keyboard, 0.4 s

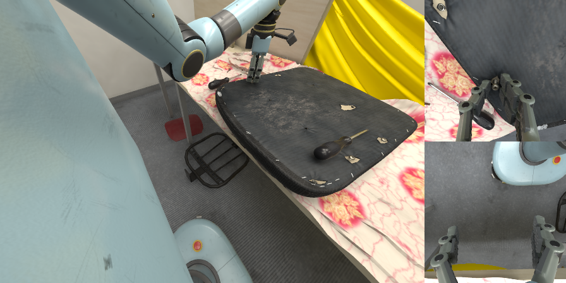R 253 361 -197, 0 100 0, -55 0 83, 104. L 158 278 539, 0 100 0, -18 0 -98, 17. Camera 1104, 0 78 62, 100 0 0

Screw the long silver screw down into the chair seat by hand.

L> s1 q14 x8
